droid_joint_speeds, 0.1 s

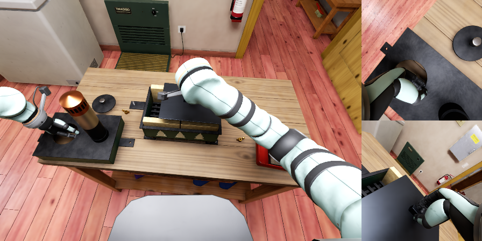R joints 49 17 -41 114 70 -147 121, 461 -33 175, 0 -1 -100, 100 -10 1, 6, tips 13 29 104, 20 48 106, 6 48 105. L joints 62 87 -91 96 132 -57 105, 398 367 60, -9 -83 -55, -4 -55 84, 0, tips 14 -41 100, 21 -51 107, 7 -50 108. Torso joints 268. Base. Camera 119 2 600, 52 -1 -85, -1 -100 0

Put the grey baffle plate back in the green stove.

[-0.01, 0.00, -0.26, -0.05, -0.32, 0.01, 0.05, 1.00, 0.000, 0.000, 0.000, 0.000, 0.000, 0.000, 0.000, 0.000, 0.000, 0.00, 0.00, 0.00, 0.00, 0.00, 0.00, 0.01, 0.99, 0.000, 0.000, 0.000, 0.000, 0.000, 0.000, 0.000, 0.000, 0.000, 0.000, 0.000, 0.000, 0.00]
